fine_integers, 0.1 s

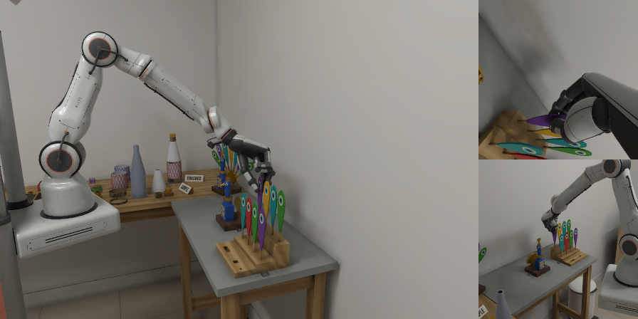R 591 -356 219, -16 -48 -86, 94 -35 2, 0, tips 22 57 176, 33 78 178, 9 76 178, -14 57 89, -30 56 80. Base. Camera -216 -1137 578, 66 72 -23, 74 -67 0
59073,-35640,21877,22730,15755,-6010,0,2165,5699,17598,3339,7771,17769,949,7625,17765,-1354,5688,8895,-2971,5620,8024,0,0,0

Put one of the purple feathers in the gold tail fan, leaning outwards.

59080,-35646,23281,22743,15745,-5994,18,2321,7402,16995,3173,6950,17469,863,6777,17374,-1454,5688,8495,-2871,5720,7724,4,2,0
